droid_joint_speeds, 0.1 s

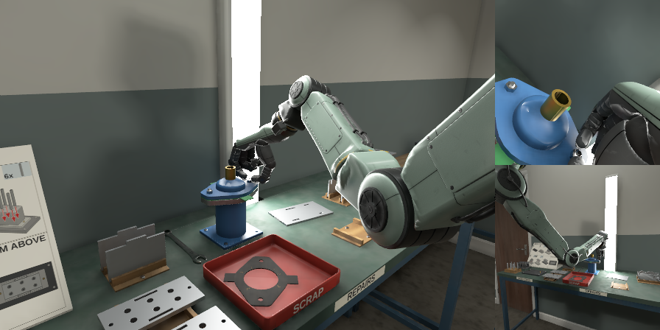R joints 5 36 80 26 -82 -36, 778 44 125, 8 5 -100, 81 57 9, 4, tips 22 40 128, 24 73 130, 8 53 89, -13 48 80. Torso joints 667. Base. Camera 54 292 396, 91 -30 -28, -32 -95 0

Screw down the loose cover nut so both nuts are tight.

[0.11, 0.17, -0.39, 0.48, -0.16, -0.73, 0.97, 0.000, 0.000, 0.000, 0.000, 0.000, 0.000, 0.000, 0.000, 0.000, 0.000, 0.000, 0.000, 0.000, 0.000, 0.000, 0.00]
